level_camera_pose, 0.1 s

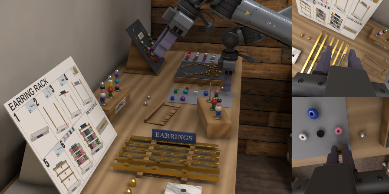R 344 621 1715, 0 100 0, 20 0 98, 13. L 41 328 1214, -57 82 -3, -5 0 100, 40. Base. Camera 655, 0 36 93, 100 -1 0
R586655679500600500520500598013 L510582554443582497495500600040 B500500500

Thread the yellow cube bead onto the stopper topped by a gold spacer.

R584647673500600500517500598009
